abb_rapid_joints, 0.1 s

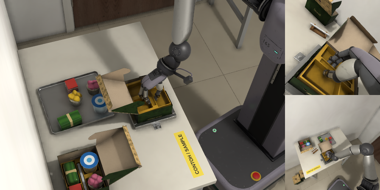R joints 137 24 20 118 55 33 -52, 511 -124 61, 4 15 -99, 96 -29 -1, 12, tips 13 28 105, 21 52 106, 5 53 105, -9 36 46. Torso joints 765. Base. Camera 1071 529 1311, -36 -45 -82, -82 58 4
MoveAbsJ [136.6,23.8,19.8,118.4,54.7,32.8,-51.9], vmax, fine, tool0;
g_MoveTo 11.6;
Set_thumb [13.0,28.1,104.5];
Set_index [20.5,51.9,105.5];
Set_middle [4.6,52.7,104.8];
Set_ring [-8.5,36.2,46.4];
Set_torso [765.3];
Set_base [0.0,0.0,0.0];

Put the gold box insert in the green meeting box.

MoveAbsJ [130.6,25.0,21.1,117.1,47.5,35.4,-47.3], vmax, fine, tool0;
g_MoveTo 0.0;
Set_thumb [13.7,39.9,100.7];
Set_index [19.2,44.8,103.3];
Set_middle [4.4,47.8,102.8];
Set_ring [-8.5,35.7,46.7];
Set_base [-0.2,0.1,0.0];
